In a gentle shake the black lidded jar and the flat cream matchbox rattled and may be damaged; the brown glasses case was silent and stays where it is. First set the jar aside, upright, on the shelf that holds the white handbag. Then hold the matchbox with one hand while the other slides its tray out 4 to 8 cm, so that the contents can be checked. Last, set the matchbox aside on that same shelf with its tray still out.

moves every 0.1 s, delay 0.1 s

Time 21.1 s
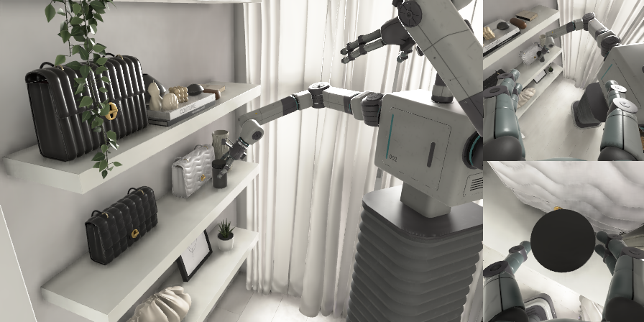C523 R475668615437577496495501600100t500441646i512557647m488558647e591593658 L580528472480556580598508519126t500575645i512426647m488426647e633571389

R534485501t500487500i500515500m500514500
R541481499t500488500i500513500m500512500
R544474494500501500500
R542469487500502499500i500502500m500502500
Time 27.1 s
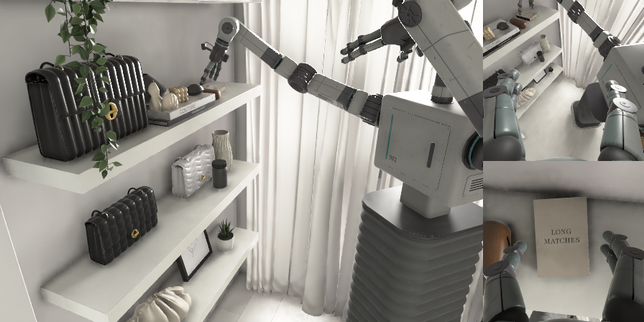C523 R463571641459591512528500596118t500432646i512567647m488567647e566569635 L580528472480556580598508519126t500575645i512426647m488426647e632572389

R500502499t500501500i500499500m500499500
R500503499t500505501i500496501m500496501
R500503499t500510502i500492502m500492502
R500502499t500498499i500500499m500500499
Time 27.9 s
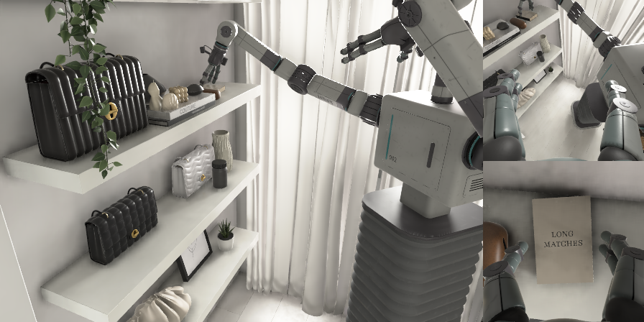C523 R461574641459591512528500596113t500434645i512564646m488564647e566570635 L580528472480556580598508519126t500575645i512426647m488426647e632572389

R502504499
R502503499
R502503499
R502503499
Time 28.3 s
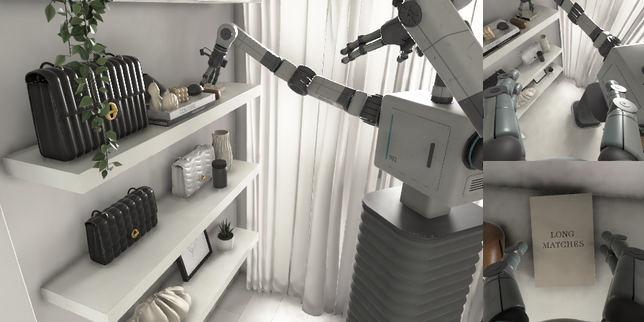C523 R461576641459591512528500596114t500434645i512565647m488565647e566571636 L580528472480556580598508519126t500575645i512426647m488426647e632572389

R502503500
R502503500
R502503499
R502503498
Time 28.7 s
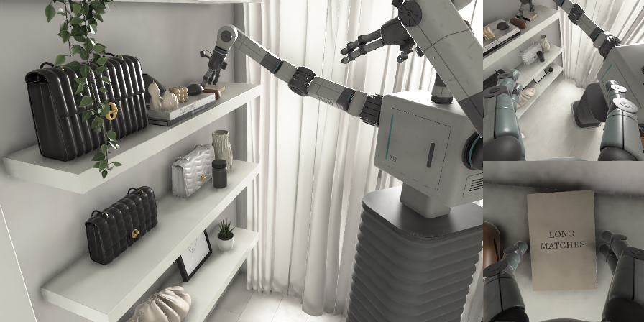C523 R461579641459591512528500596114t500434645i512565647m488565647e566573637 L580528472480556580598508519126t500575645i512426647m488426647e632572389

R502503498
R502498499
hold
hold
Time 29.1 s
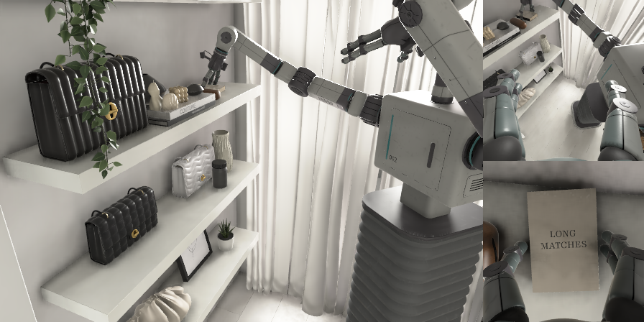C523 R461579641459591512527500596115t500434645i512565647m488566646e567573637 L580528472480556580598508519126t500575645i512426647m488426647e632572389

R502498500500500500500
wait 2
Rt500503500i500498500m500497500
Rt500506500i500495500m500495500
Ri500495500m500495500
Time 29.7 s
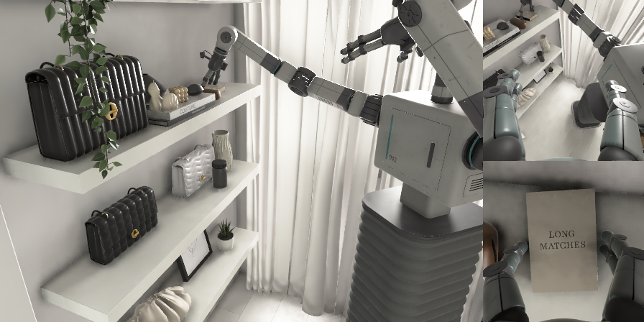C523 R461579641459591512528500596112t500435645i512564647m488564647e566573637 L580528472480556580598508519126t500575645i512426647m488426647e632572389

Ri500495500m500495500
Rt500502500i500495500m500495500
R502498499i500495500m500494500
Rt500502500i500495500m500494500
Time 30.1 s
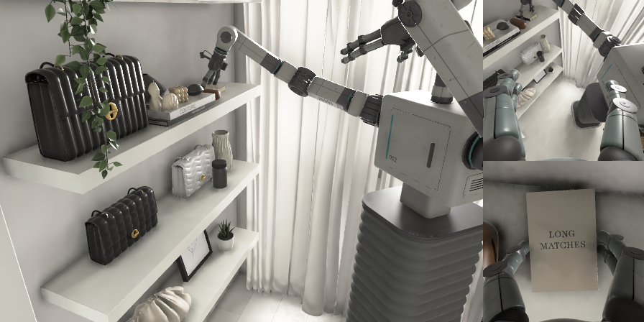C523 R461579641459591512527500596101t500440645i512558646m488559646e566573637 L580528472480556580598508519126t500575645i512426647m488426647e632572389

Rt500503500i500495500m500494500
Rt500499500i500499500m500494500
Rt500502501i500498501m500497501
Rt500508501i500494501m500494501
Rt500515501i500489501m500491501
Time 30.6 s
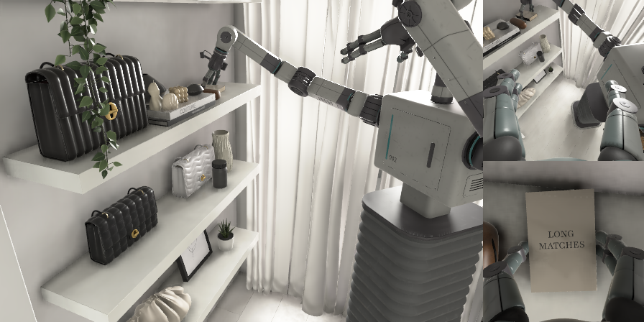C523 R461579641459591512527500596098t500440645i512555646m488554646e566573637 L580528472480556580598508519126t500575645i512426647m488426647e632572389

Rt500516501i500489500m500489501
R502498499t500515501i500487500m500487501
hold
hold
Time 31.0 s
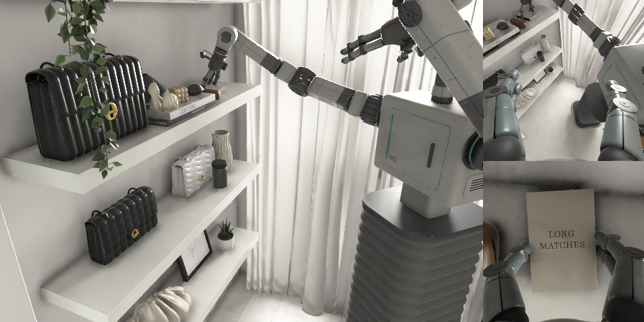C523 R461579641459591512527500596094t500443646i512553647m488553647e566573637 L580528472480556580598508519126t500575645i512426647m488426647e632572389

R503488499
R504477498
R505469497500499500500
R509469496500497500500
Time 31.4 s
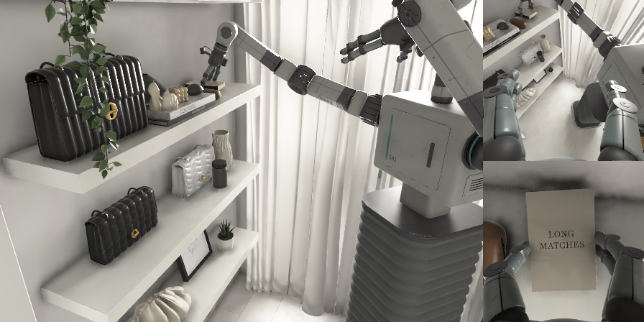C523 R462573641460591512527500596094t500442646i512553647m488553647e566571635 L580528472480556580598508519126t500575645i512426647m488426647e632572389

R516474492500493500500
R524482487500488500500
R531491484500484500500
R534497482500482500500
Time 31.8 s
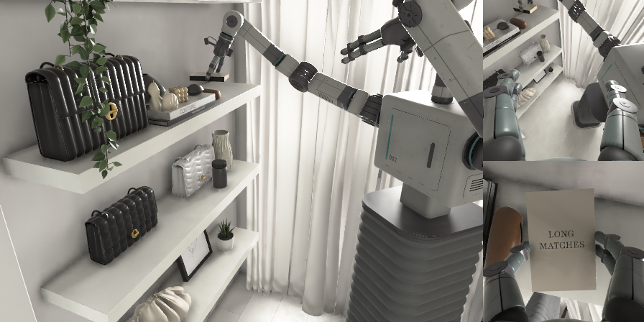C523 R468564637458591506515500599094t500442646i512553647m488553647e567568635 L580528472480556580598508519126t500575645i512426647m488426647e632572389

R535499481500481500500
R535498480499481500500
R535498478499480500500
R535498478500480499500 L501500498
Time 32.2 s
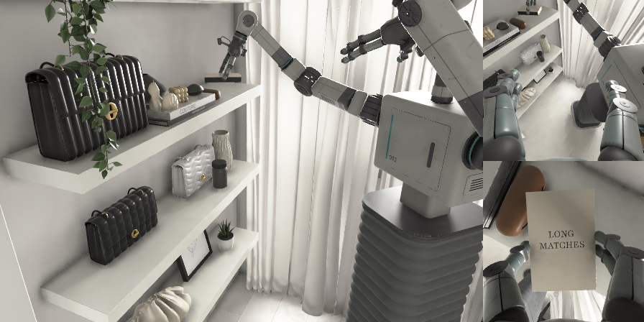C523 R483564629458590495487500599094t500442646i512553647m488553647e574574645 L580528473480556580598508519126t500575645i512426647m488426647e632572389

R533498478500481499500 L496507501502500500500
R532498477499481499500 L488516504504499501500
R530499475499480499500 L480526507506499501500
R527499473499480500500 L474533509508499501500
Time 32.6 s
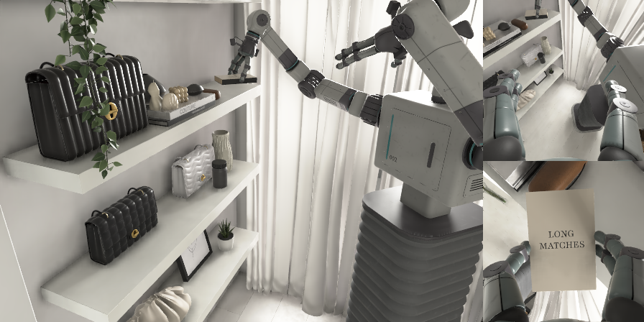C523 R496564619461591483460500591094t500442646i512553647m488553647e579578650 L576532474479553582598508520126t500575645i512426647m488426647e632575389

R523498470500481500500 L471537510510498501500
R522498468500481500500 L468541511510498502500
R521498466500480500500 L468541511510498502500e499535500
R521498467500480499500 L468541512510498501500
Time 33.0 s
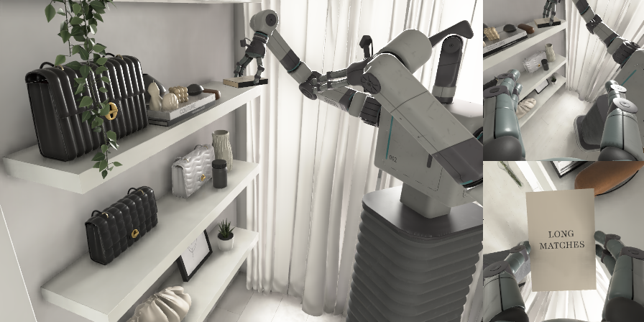C523 R505564606467591473435500576094t500442646i512553647m488553647e581580651 L562549479476541588597507523126t500575645i512426647m488426647e631589388

R522500466500481499500 L468541512510498501500
R522504466499481500500 L468542513510498502500
R523510463499481500500 L467542513511498502500
R524516461500481500500 L467541512511498502500
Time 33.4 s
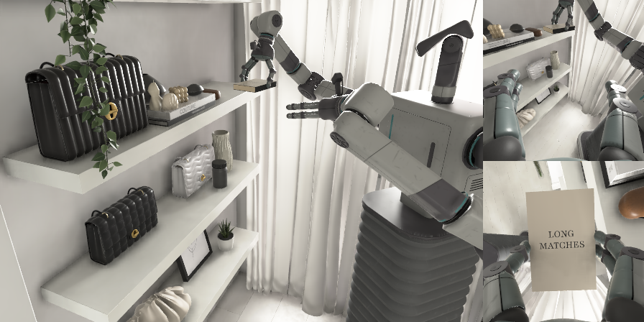C523 R514566592477591465416500555094t500442646i512553647m488553647e580580651 L548566485473527592596505527126t500575645i512426647m488426647e629604390

R524524460500482500500 L467542512510498501500
R524529461499483500500 L468541512510498501500
R524532461499484499500e504505503 L469541515510498501500e491534523
R523532463500485500500 L471538518509498502500e490531525
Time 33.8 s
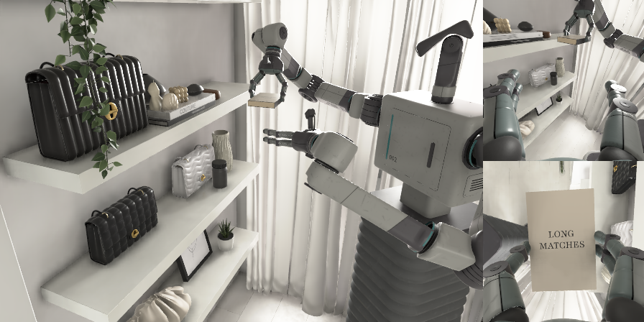C523 R524577575486591460405500532094t500442646i512553647m488553647e581583651 L533584490471512595596502529126t500575645i512426647m488426647e625620398

R523533462500485500500 L474537527508498502500e488530530
R523533463500486500500 L479532535507498501500e487526532
R520529467499487500500 L487522538504499500500
R518525471499488500500 L494515537502499500500
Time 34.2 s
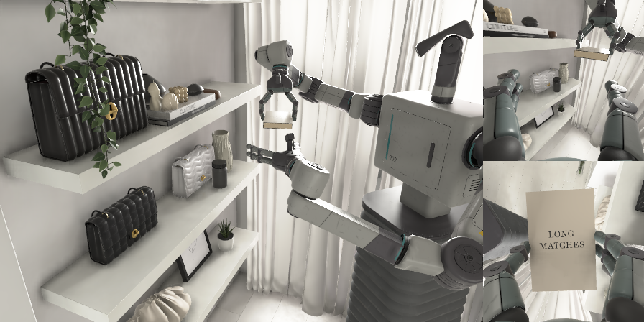C523 R533592559495591458401500511094t500442646i512553647m488553647e581585652 L522599503469501595595500532126t500575645i512426647m488426647e621633410

R515518478500491500500 L499507530
R511512484500494500500 L501503520
R506506491 L502500510
L502499502
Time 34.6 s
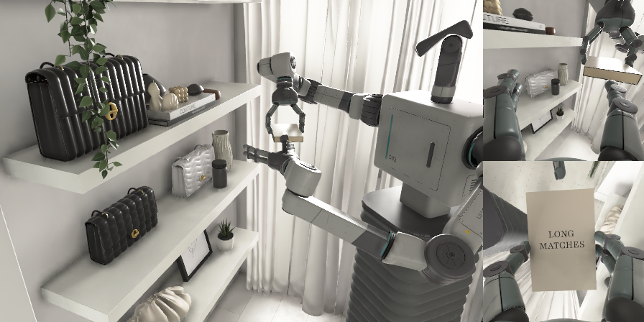C523 R538600551501591458400500499094t500442646i512553647m488553647e578586650 L520603515468500595595500532126t500575645i512426647m488426647e617636417

hold
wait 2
R502498499
L502497499
L503497498
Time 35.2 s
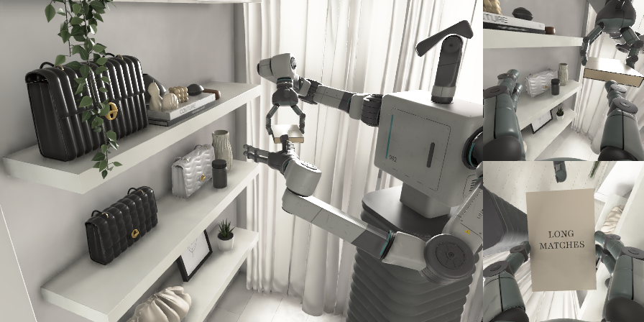C523 R538600551501591457400500499094t500442646i512553647m488553647e578587650 L521603515468500595595500532126t500575645i512426647m488426647e617636417

L503497498
hold
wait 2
L502498500
L502498502
